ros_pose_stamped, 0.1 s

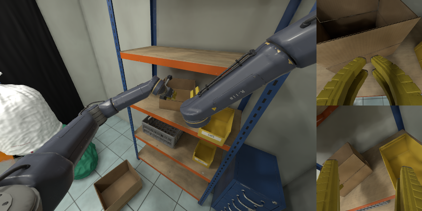R 648 -29 248, 93 -17 -33, -34 -71 -61, 110. L 791 164 158, 73 -26 -63, -23 -96 12, 9. Camera 104 29 555, 78 28 -56, 33 -94 0
right_pose: {position: {x: 0.6476, y: -0.0286, z: 0.2480}, orientation: {x: -0.736, y: 0.348, z: -0.561, w: 0.151}}
right_gripper: {position: 0.1102}
left_pose: {position: {x: 0.7910, y: 0.1640, z: 0.1579}, orientation: {x: 0.901, y: -0.080, z: 0.414, w: 0.106}}
left_gripper: {position: 0.0085}

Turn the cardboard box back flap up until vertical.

right_pose: {position: {x: 0.6474, y: -0.0284, z: 0.2482}, orientation: {x: -0.736, y: 0.349, z: -0.561, w: 0.151}}
left_pose: {position: {x: 0.7493, y: 0.1755, z: 0.1577}, orientation: {x: 0.900, y: -0.083, z: 0.413, w: 0.108}}
left_gripper: {position: 0.0423}
